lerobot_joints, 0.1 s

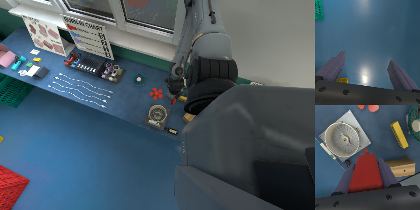R joints 2 100 -79 135 -15 -34 -40, 86 -400 261, 0 1 -100, -64 -77 0, 46. L joints -6 55 -22 107 -63 -41 -107, 327 358 198, 13 -2 -99, -44 -90 -4, 94. Torso joints 647. Base. Head -86 69. Camera 164 -56 1014, 3 -36 -93, -100 -7 0
{"right_j1.pos": 1.9, "right_j2.pos": 99.7, "right_j3.pos": -79.3, "right_j4.pos": 135.4, "right_j5.pos": -15.1, "right_j6.pos": -34.2, "right_j7.pos": -39.9, "right_grip.pos": 49, "left_j1.pos": -5.9, "left_j2.pos": 55.4, "left_j3.pos": -22.0, "left_j4.pos": 106.9, "left_j5.pos": -63.1, "left_j6.pos": -41.4, "left_j7.pos": -107.3, "left_grip.pos": 100, "t1.pos": 646.9, "forward.pos": 0.0, "left.pos": 0.0, "turn_left.pos": 0.0, "pan.pos": -85.9, "tilt.pos": 68.7}

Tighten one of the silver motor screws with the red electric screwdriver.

{"right_j1.pos": 7.6, "right_j2.pos": 90.3, "right_j3.pos": -70.2, "right_j4.pos": 134.4, "right_j5.pos": -35.7, "right_j6.pos": -38.1, "right_j7.pos": -26.7, "right_grip.pos": 39, "left_j1.pos": -5.9, "left_j2.pos": 55.4, "left_j3.pos": -22.0, "left_j4.pos": 106.8, "left_j5.pos": -63.1, "left_j6.pos": -41.3, "left_j7.pos": -107.3, "left_grip.pos": 100, "t1.pos": 647.0, "forward.pos": 0.0, "left.pos": 0.1, "turn_left.pos": 0.0, "pan.pos": -85.9, "tilt.pos": 68.7}
